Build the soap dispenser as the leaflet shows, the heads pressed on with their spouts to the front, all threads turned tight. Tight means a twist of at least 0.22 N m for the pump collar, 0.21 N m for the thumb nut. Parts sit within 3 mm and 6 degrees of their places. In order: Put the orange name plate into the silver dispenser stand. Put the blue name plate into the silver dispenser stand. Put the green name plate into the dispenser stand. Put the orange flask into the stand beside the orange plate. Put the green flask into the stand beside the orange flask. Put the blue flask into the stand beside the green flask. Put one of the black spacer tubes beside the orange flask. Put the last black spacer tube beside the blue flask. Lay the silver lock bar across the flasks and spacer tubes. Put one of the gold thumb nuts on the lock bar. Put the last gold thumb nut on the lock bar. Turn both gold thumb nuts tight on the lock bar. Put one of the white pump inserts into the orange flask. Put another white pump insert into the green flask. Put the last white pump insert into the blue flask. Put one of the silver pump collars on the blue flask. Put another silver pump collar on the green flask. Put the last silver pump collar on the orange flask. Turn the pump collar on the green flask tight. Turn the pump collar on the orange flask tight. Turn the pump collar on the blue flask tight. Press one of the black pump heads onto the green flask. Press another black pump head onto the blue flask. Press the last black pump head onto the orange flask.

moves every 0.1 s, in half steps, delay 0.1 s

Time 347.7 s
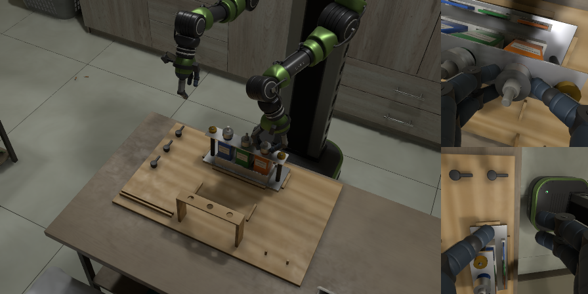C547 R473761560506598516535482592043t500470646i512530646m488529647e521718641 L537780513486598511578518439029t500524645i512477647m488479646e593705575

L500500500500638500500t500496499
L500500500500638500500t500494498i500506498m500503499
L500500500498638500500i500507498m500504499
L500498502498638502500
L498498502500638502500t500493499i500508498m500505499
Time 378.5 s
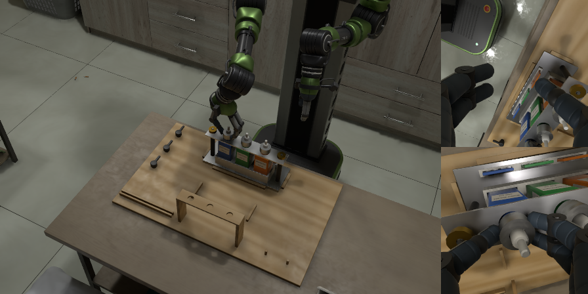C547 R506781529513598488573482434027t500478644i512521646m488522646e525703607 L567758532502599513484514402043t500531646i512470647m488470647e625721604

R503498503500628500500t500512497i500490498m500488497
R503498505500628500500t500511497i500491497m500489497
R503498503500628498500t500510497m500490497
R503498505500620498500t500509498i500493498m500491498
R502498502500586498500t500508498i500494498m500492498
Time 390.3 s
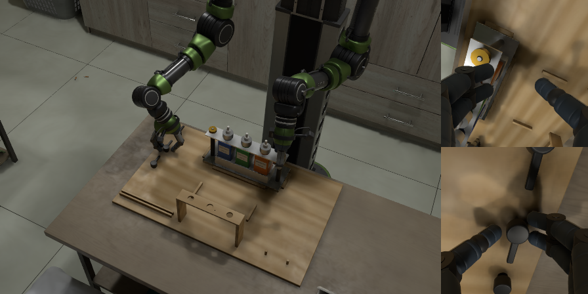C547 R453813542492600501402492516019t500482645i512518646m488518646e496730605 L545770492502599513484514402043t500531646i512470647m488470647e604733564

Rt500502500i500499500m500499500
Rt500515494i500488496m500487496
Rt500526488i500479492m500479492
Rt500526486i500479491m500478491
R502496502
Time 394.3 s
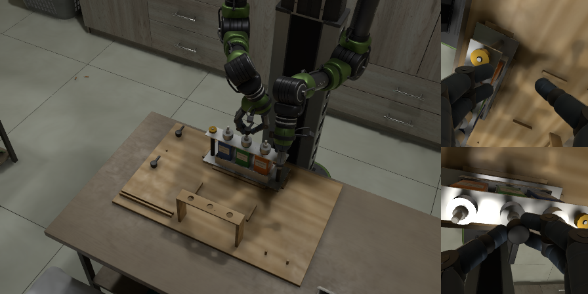C547 R522768519486599503403485522012t500486643i512515645m488516646e513732605 L545770492502599514484514402043t500531646i512470647m488470647e604733564

hold
R502496502
R502494502
R501492504
R499492504
R499496504
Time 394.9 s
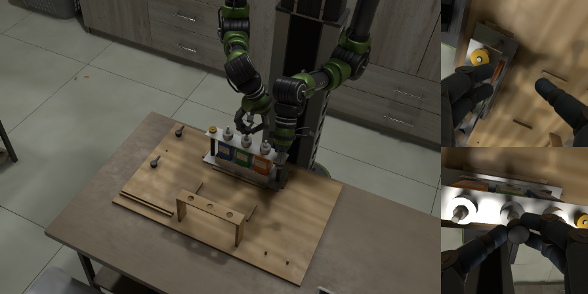C547 R522767520486599503403486522012t500486643i512515645m488516646e513732606 L545770492502599514484514402043t500531646i512470647m488470647e604733564

R499502504
R501506504
Rt500527486i500475488m500473487
hold
R500500502
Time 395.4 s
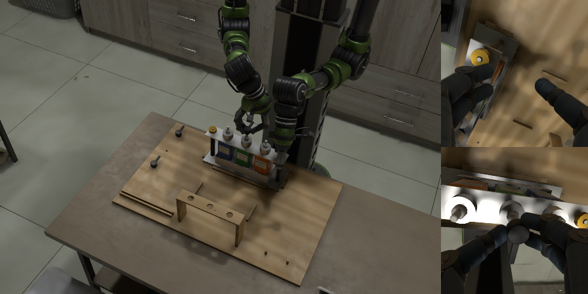C547 R522768520486599503403486522012t500486643i512514645m488516646e513732606 L545770492502599514484514402043t500531646i512470647m488470647e604733564

R500500502
hold
Rt500526486i500477488m500474487
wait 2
R502504502
R502510502
R502518502
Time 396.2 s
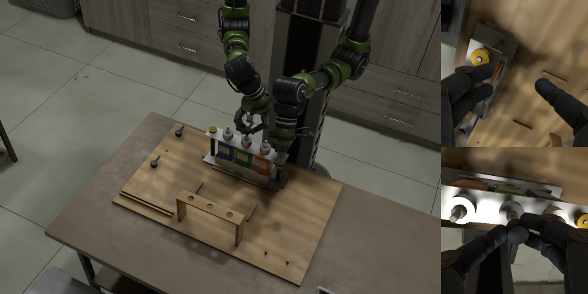C547 R522769520486599503403486522012t500486643i512514645m488516645e513732606 L545770492502599513484514402043t500531646i512470647m488470647e604733564

R500524502
R499530504
R499536504t500529483i500476489m500475489
R499534504t500530482m500474488
R500526502t500531481i500474488m500472487
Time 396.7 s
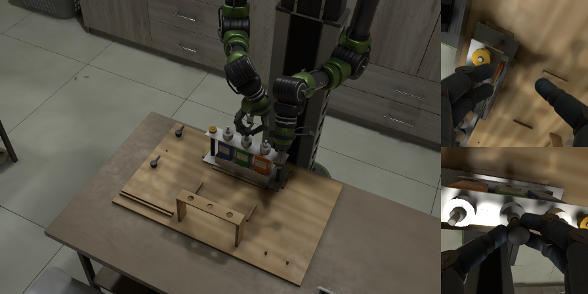C547 R522771520486599502403485522012t500487642i512515645m488516645e513732606 L545770493502599513484514402043t500531646i512470647m488470647e603733564

R499514504
R499502504
R499494504i500472487
R499490504
R499490504
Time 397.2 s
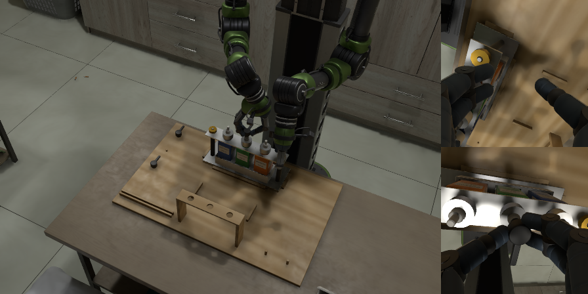C547 R522770520486599503403485522012t500487642i512515645m488517646e513732606 L545770492502599514484514402043t500531646i512470647m488470647e603733564

R501490504
L501498504
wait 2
R502496502t500516492i500486494m500485494
R502498502t500501500i500499500m500499500
Rt500499500i500501500m500501500
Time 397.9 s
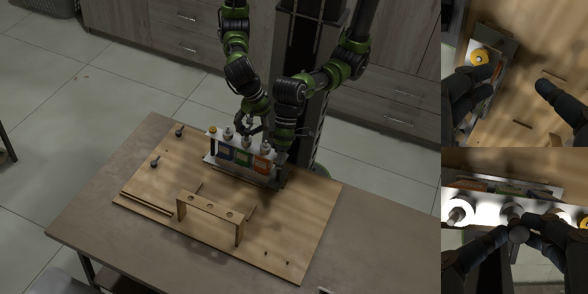C547 R522770520486599503403486522013t500486643i512515646m488517646e513732606 L545770492502599514484514402043t500531646i512470647m488470647e604733564

R502496502t500498500i500502500m500502500
R499474504496498501500t500497500i500503500m500503500
R494450507487492501500t500493501i500507500m500506500
R481434521477488503500t500491502i500508500m500506500
R463440537470486506500i500506500
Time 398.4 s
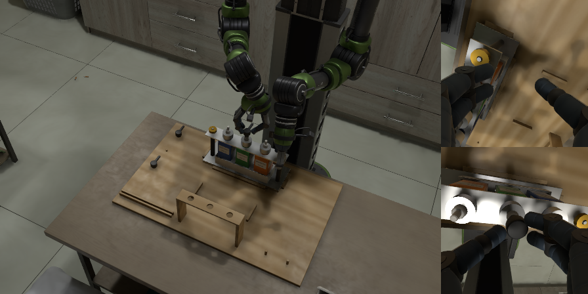C547 R521764520485599496403486519027t500479644i512522646m488523647e512732608 L545770492502599514484514402043t500531646i512470647m488470647e604733564

R436472558476490507500
R417506572486496509500
R405534580496500507500t500499500
R401544579501504506500
R402552577503506505500
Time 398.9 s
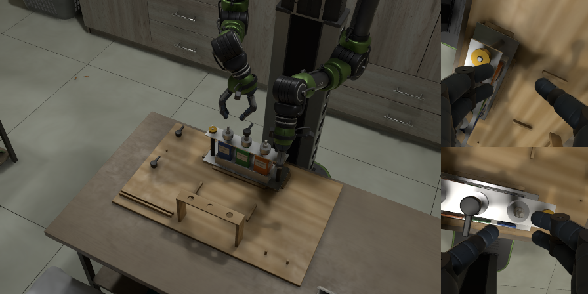C547 R505764534481597485403484517034t500474645i512525646m488526647e513733626 L545770492502599513484514402043t500531646i512470647m488470647e603733564

R404556574505508505500
R408566568507508504500
R411572563510508502500
R414580557511508498500
R415586551511508494500
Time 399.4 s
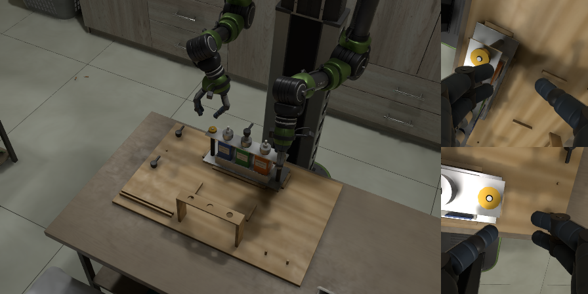C547 R486776547479597490404482521035t500474645i512525646m488526647e518733634 L545770492502599513484514402043t500531646i512470647m488470647e603733564

R416594547510506492500
R417598544510506490500
R421598542511506488500
R427590537509506486500
R442570531509506488500
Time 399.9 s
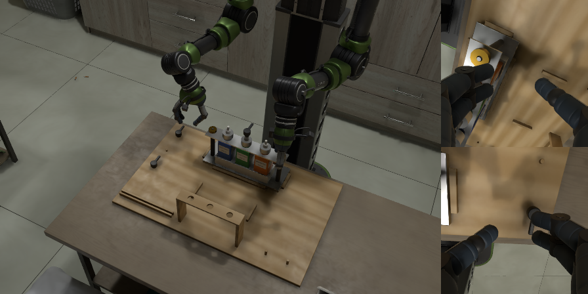C547 R467799558488599499404489525035t500474645i512525646m488526647e516733626 L545770492502599513484514402043t500531646i512470647m488470647e603733564

R459548522506506491500
R479524512
R492510507502502498500
hold
hold
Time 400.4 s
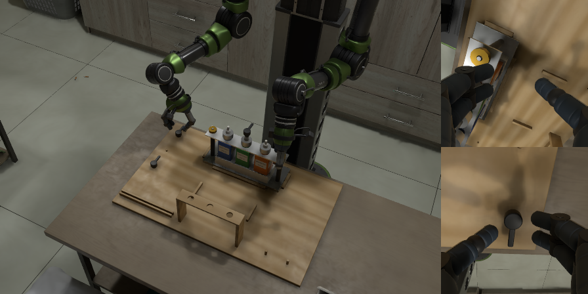C547 R462805561493600502404492527035t500474645i512525646m488526647e512733622 L545770492502599513484514402043t500531646i512470647m488470647e604733564

hold
R502512500
R502524500500498500500
R502534500
R502536502
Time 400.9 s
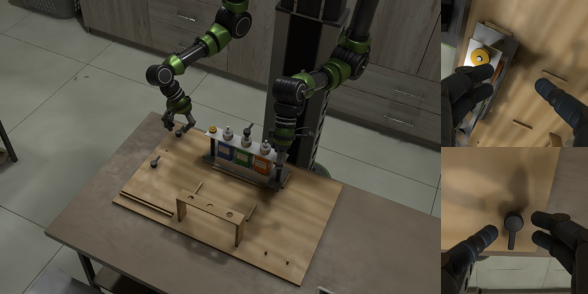C547 R462808561493600502404492527035t500474645i512525646m488526647e511733622 L545770492502599513484514402043t500531646i512470647m488470647e603733564

R502528502
R502520502
hold
hold
R502500500
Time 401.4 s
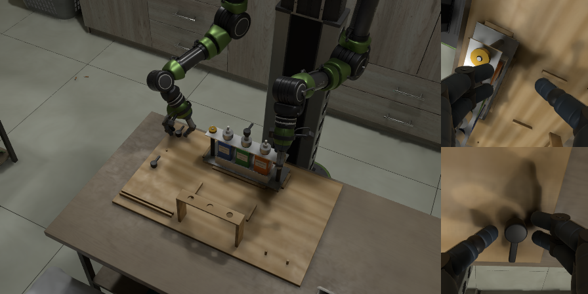C547 R462813561493600502404492526035t500474645i512525646m488526647e511733621 L545770492502599513484514402043t500531646i512470647m488470647e603733564

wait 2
Rt500507500i500492500m500492500
Rt500503500i500498500m500497500
Rt500515495i500488497m500488496
Rt500504500i500495500m500495500
Ri500497501
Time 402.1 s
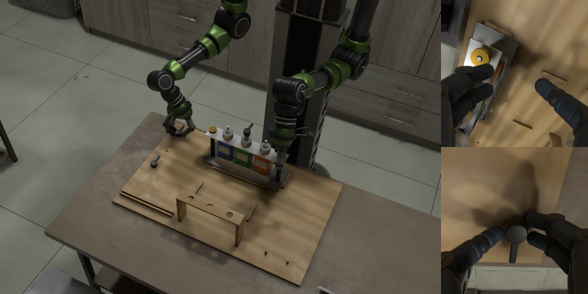C547 R462813561493600502404492526017t500484643i512517645m488518645e511733621 L545770492502599513484514402043t500531646i512470647m488470647e603733564

Rt500499501i500500501m500500501
Rt500516493i500488495m500489495
Rt500528484i500478489m500478489
R502488500t500522489i500482492m500482492
R507468497502504498500t500522489i500480492m500480492
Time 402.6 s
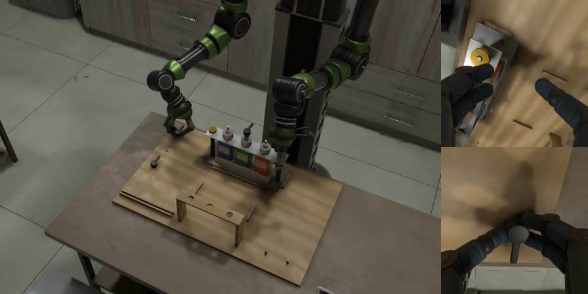C547 R462812561493600503404492526013t500486642i512515645m488516645e511733621 L545770492502599513484514402043t500531646i512470647m488470647e603733564

R517438487504506499500t500522489m500479491
R534408475504508501500t500523489i500479491
R551388464503508503500t500523488m500478490
R560380458503508503500t500527485i500476488m500475488
R561378456502508502500t500530482i500473486m500472486
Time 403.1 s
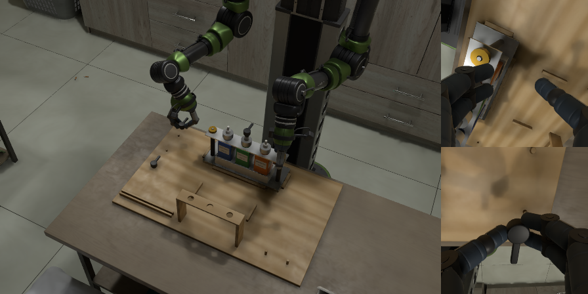C547 R470792554492599506406490532012t500486642i512515645m488516645e513733623 L545770492502599513484514402043t500531646i512470647m488470647e603733564

R561378456499510504500
R561380456497512503500
R563384454495512503500
R568396449494512501500
R576412443495510497500
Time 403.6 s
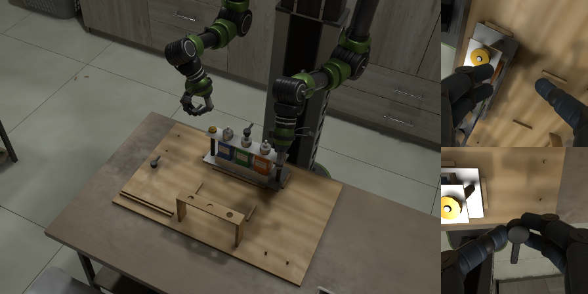C547 R484767544489599504409488540012t500486642i512515645m488516645e512733623 L545770492502599513484514402043t500531646i512470647m488470647e603733564

R588434435495504495500
R598452425495494495500
R599474427497484495500
R594496442501480496500
R571508464503482497500
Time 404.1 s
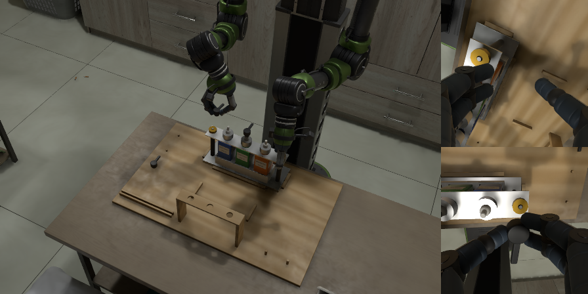C547 R502760530492600502407491535012t500486642i512515645m488516645e510733613 L545770492502599513484514402043t500531646i512470647m488470647e603733564

R541508482500488498500
R515504495
hold
hold
hold
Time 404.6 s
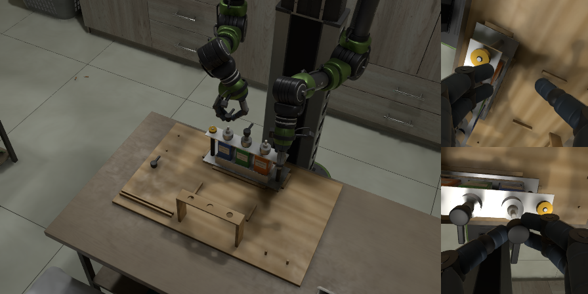C547 R507761528492600502405492530012t500486642i512515645m488516645e510733612 L545770492502599513484514402043t500531646i512470647m488470647e604733564

hold
R502508500502500502500
R504516501501500504500
R504530501502500509500
R505538503502500511500
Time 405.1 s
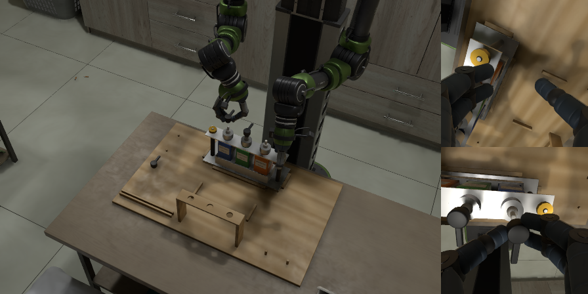C547 R507764528490599503405490530012t500486642i512515645m488516645e510733612 L545770492502599514484514402043t500531646i512470647m488470647e604733564

R503534503502500509500
R503524503
hold
hold
R502502502
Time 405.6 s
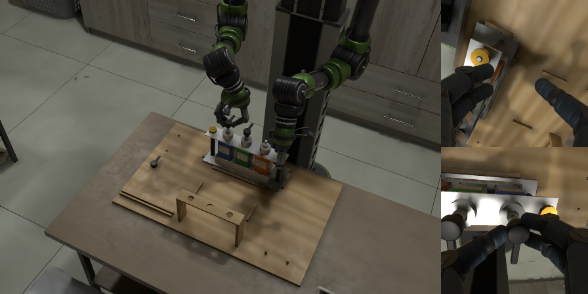C547 R507769528487599504406486530012t500486642i512515645m488516645e511733613 L545770492502599513484514402043t500531646i512470647m488470647e604733564

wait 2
R502506502
R500512502
R500520502
R500526502t500529484i500473486m500471486
R502532502
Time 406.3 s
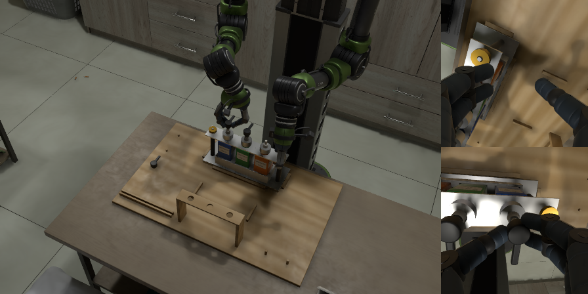C547 R507770527486599504406486530012t500487642i512515645m488516645e511733613 L545770492502599513484514402043t500531646i512470647m488470647e603733564

R500536502t500530482i500473487m500473487
R500534502500500500500
hold
R500516502
R500504502
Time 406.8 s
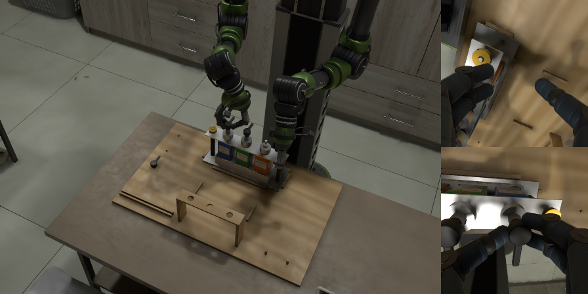C547 R507771527486599503406485530011t500488641i512516645m488517645e511733614 L545770493502599513484513402043t500531646i512470647m488470647e603733564

R500498502
R500492502
hold
hold
R501496504
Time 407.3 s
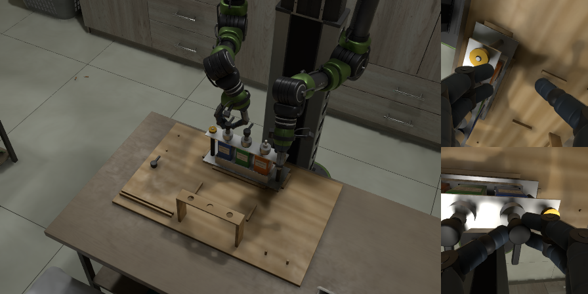C547 R507770527486599504406486530012t500487642i512515645m488517645e511733614 L545770492502599514484514402043t500531646i512470647m488470647e603733564

hold
hold
Rt500523488i500479491m500479491 L513486505500498500500t500499500i500502500m500501500
R502500502t500508497i500493498m500492498 L529470508500494500500m500502500
R502502502t500499500i500501500m500501500 L554446514500488500500
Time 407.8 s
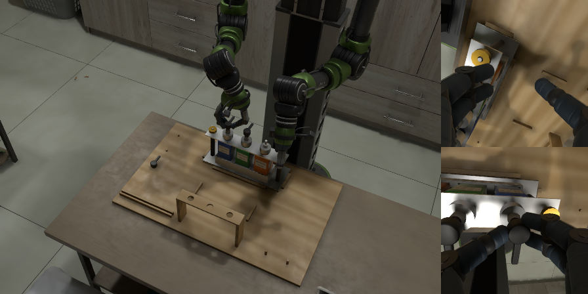C547 R507770527486599504406486530014t500486642i512516646m488517646e511733614 L548767493502599514485514402041t500530646i512472647m488471647e604733564

R502498502t500498500i500502500m500502500 L573428520500484500500t500499500m500501500
R498478500495496503500t500497500i500503500m500503500 L587416523500480500500
R491452494487492503500t500497500i500504500m500504500 L591410524500480500500
R471432482474488509500t500492501i500507500m500505500 L591410524500480500500
R449430471463486512500t500492502 L587412523502480498500
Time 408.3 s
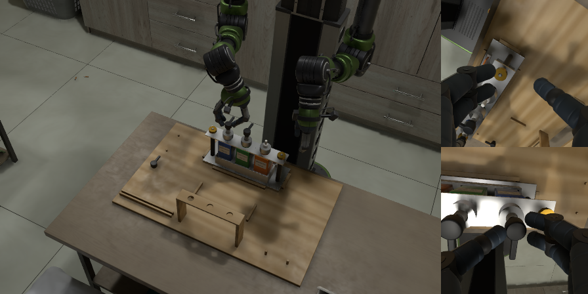C547 R505763525484598494405486526026t500480643i512522646m488523646e511733614 L566750497499599513499513401040t500529646i512472647m488472647e609733569

R422468471468486514500t500493503m500503501 L573426520502484498500
R405514477479490512500t500496502m500502501 L554444516502488498500
R391556485492492510500 L531468509
R386576486498494508500
R384582489501494506500t500499500
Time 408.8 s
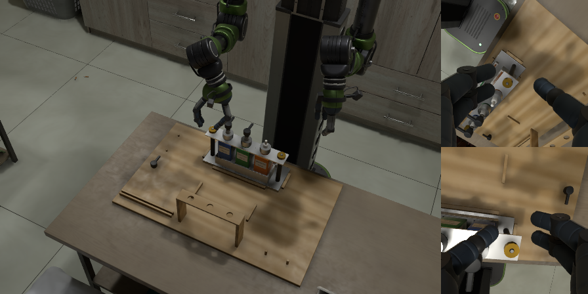C547 R486767521478596481404482522034t500474645i512525646m488525647e509733614 L575741499499599514506514401040t500529646i512472647m488472647e609733569

R387584494501492506500
R388586498501492504500
R393590502503490503500
R394592506506492499500
R397596511509494496500
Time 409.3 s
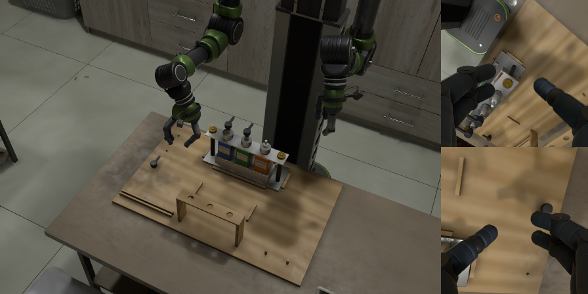C547 R462786520477596482403480515035t500473645i512525646m488525647e503732607 L575740499499599514506514401040t500529646i512472647m488472647e609733569

R401596514517500487500
R409592513525506481500
R426572511527508477500
R449550509525508479500
R474526507517506487500
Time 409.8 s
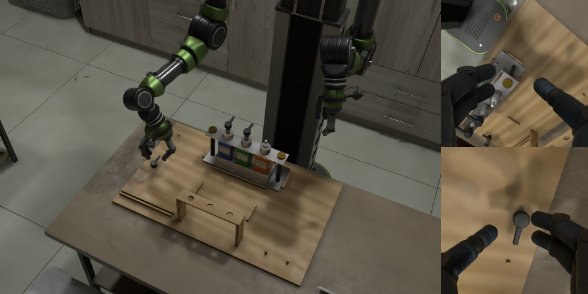C547 R443804522491600499402491516035t500473645i512525646m488525647e486724591 L574741499499599514506514401040t500529646i512472647m488472647e609733569

R491510504
hold
hold
R502498502500500500500
hold
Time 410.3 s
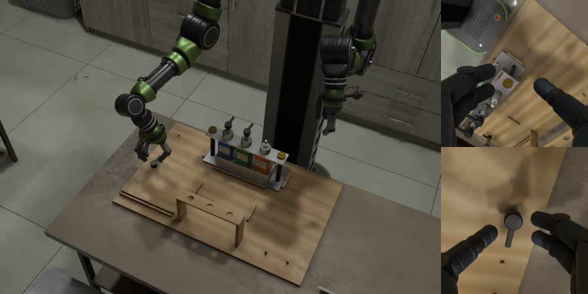C547 R443805523492600501402492517035t500473645i512525646m488525647e483722588 L575740499499599514506514401040t500529646i512472647m488472647e609733569

hold
hold
hold
R503510503
R503522505
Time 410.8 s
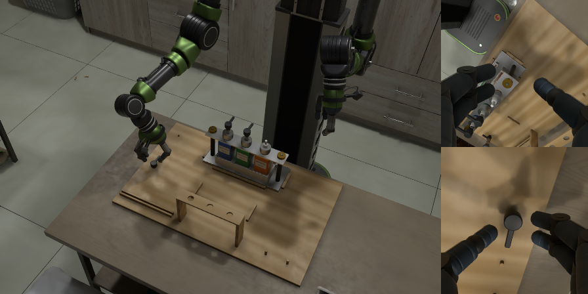C547 R442806523492600501402492517035t500473645i512525646m488525647e483722588 L574741499499599514506514401040t500529646i512472647m488472647e609733569

R503534505
R503536505500498500500
R502530502
R502518500
R502508502
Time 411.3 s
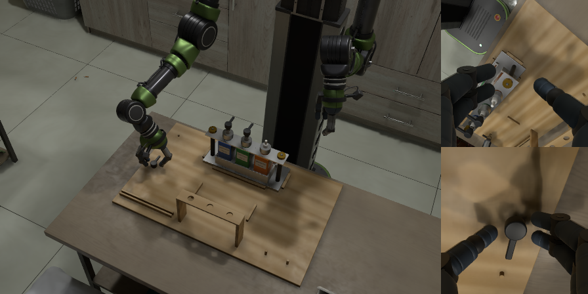C547 R443813523493600501402492516035t500473645i512525646m488525647e481720585 L574741499499599514506514401040t500529646i512472647m488472647e609733569

hold
R502500502
hold
hold
Rt500504501i500497501m500495500
Rt500511501i500489501m500489500
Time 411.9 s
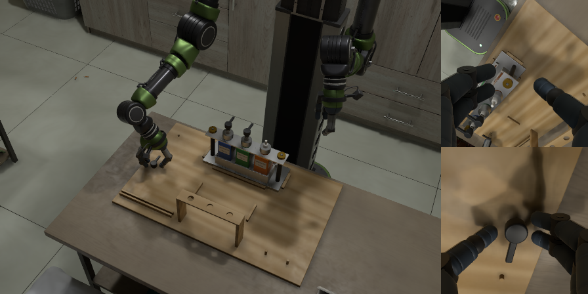C547 R443813523492600501402492516034t500474645i512525646m488524647e481720585 L574741499499599514506514401040t500529646i512472647m488472647e609733569

Rt500509498i500493499m500492498
Rt500503500i500497500m500497500
Rt500504499i500497499m500498499
Rt500514495i500489497m500490497
Rt500519492i500485495m500485495
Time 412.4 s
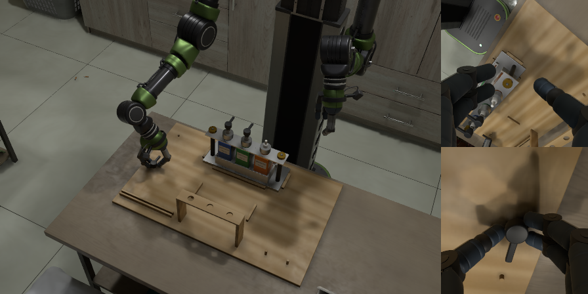C547 R443813523492600501402492516015t500484645i512516646m488517646e481720585 L574741499499599514506514401040t500529646i512472647m488472647e609733569

Rt500518492i500486495m500485495
R502494500t500518492i500485494m500484494
R506478501497504503500t500520490i500483493m500483493
R514456501494506507500t500519491i500484493
R533430501486508516500
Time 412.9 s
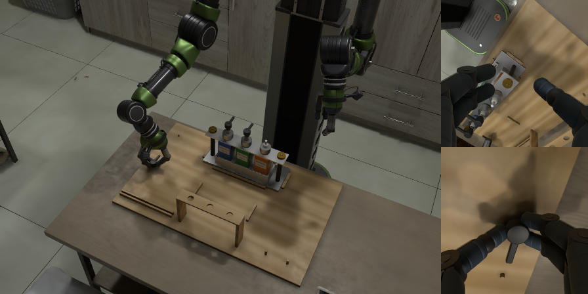C547 R444809523490600500402490518013t500485644i512516646m488516646e483722588 L574741499499599514506514401040t500529646i512472647m488472647e609733569

R551412499479508520500
R567398500475510521500t500521490i500482493m500481492
R576388498475512519500t500523488i500480491m500479491
R580382497477512513500t500524488
R581382495479512510500
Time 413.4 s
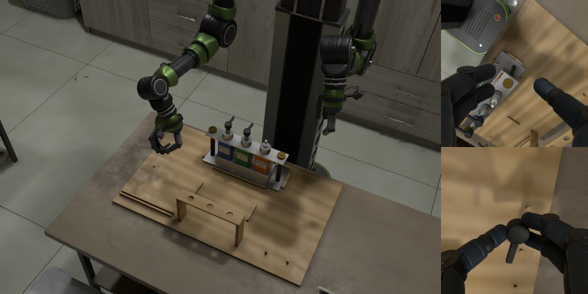C547 R456789522477596486406481527013t500486644i512515646m488516646e501731606 L575740499499599514506514401040t500529646i512472647m488472647e609733569

R583386493483510504500
R586394492485508501500
R594406491488506497500
R600420493493504494500
R608436491498502491500
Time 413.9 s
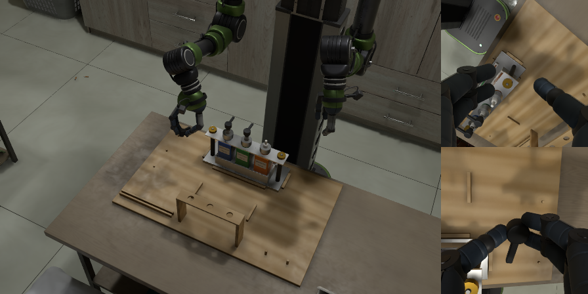C547 R474767520474594478408483534013t500486644i512515646m488516646e508733614 L575741499499599514506514401040t500529646i512472647m488472647e609733569

R615450490501500488500
R621464487505496487500
R628476486509494486500t500523489
R634486486516492485500
R638492485519492486500
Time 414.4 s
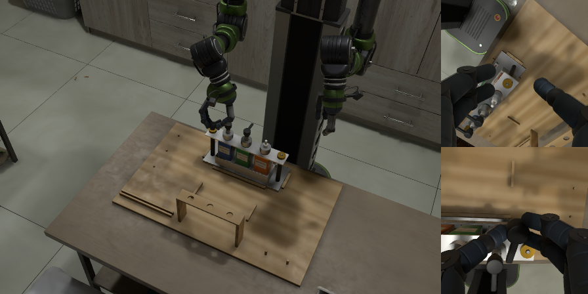C547 R500760517483597482406489532013t500486644i512515646m488516646e510733612 L575741499499599514506514401040t500529646i512472647m488472647e609733569

R640496485521490486500
R639496483523490487500
R634502484523488489500
R627508482522486492500
R597512488517488496500
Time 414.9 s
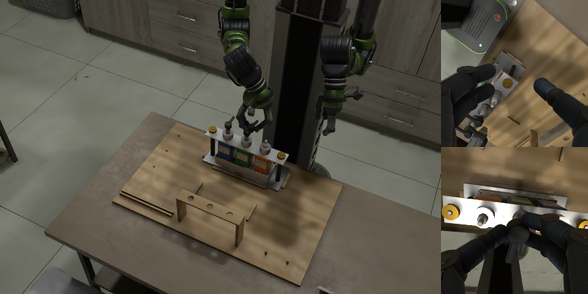C547 R530760513492600498403492523013t500486644i512515646m488516646e513731601 L575741499499599514506514401040t500529646i512472647m488472647e609733569

R555508493
hold
hold
R499498504
hold
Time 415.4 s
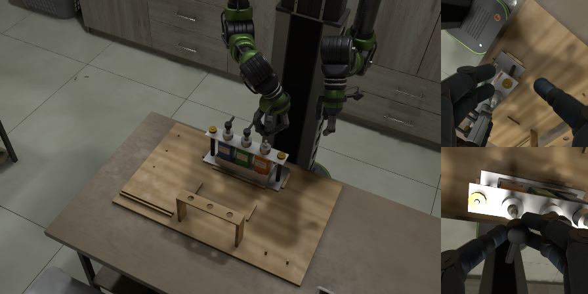C547 R537761512493600502402492519013t500486644i512515646m488516646e515730597 L575741499499599514506514401040t500529646i512472647m488472647e609733569

R502504502500498502500
R502512500501496504500
R502524500500492508500
R504534501502490511500
R503534503502492511500
